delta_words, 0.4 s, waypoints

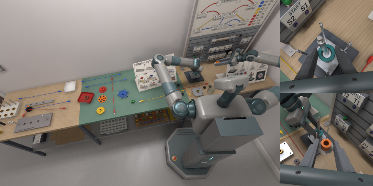R 636 953 969, -63 64 44, 57 0 82, 39. L 490 1102 1021, 31 84 45, 82 0 -57, 48. Base. Camera 1192, -7 82 57, 100 8 0

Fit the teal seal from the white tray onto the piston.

R right 0 tipaway 0 close 10 L left 1 down 22 near 1 close 2 B500500500
